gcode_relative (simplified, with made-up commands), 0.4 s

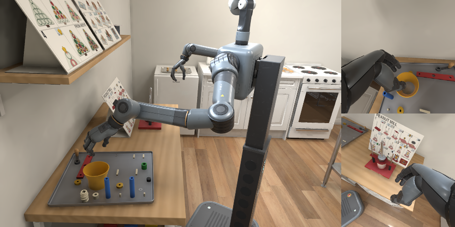R 514 -255 273, -32 13 -94, 83 51 -21, 40, tips 17 18 124, 26 75 125, 6 75 124, -15 75 121. L 421 647 203, 31 -15 -94, -43 -90 1, 41, tips 17 -18 124, 26 -76 124, 6 -76 125, -15 -77 121. Base. Camera -257 1271 739, 44 -81 -40, -87 -49 3

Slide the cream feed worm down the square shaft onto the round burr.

T1 G91 G1 X0.0 Y0.0 Z0.0 A0.0 B0.0 C0.0 S39.9
T2 G91 G1 X-24.6 Y89.0 Z-39.2 A0.7 B-0.1 C19.4 S41.0
